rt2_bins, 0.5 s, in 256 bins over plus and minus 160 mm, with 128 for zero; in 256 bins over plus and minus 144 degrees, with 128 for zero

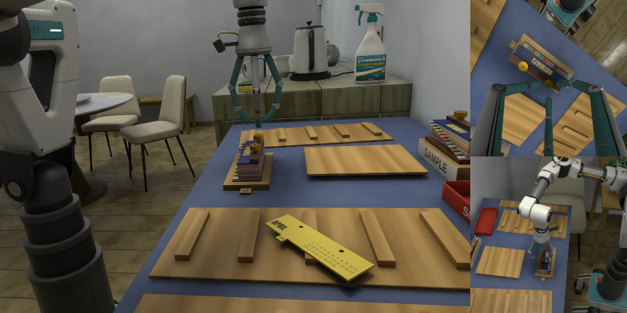R 448 197 913, 0 0 -100, -22 98 0, 39, tips 0 -26 199, 23 13 199, -22 13 199. Camera 606 -539 1084, -27 91 -32, 96 26 -8

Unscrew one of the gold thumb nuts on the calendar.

0 126 127 105 128 128 125 210 128 130 129 127 128 129 130 128 129
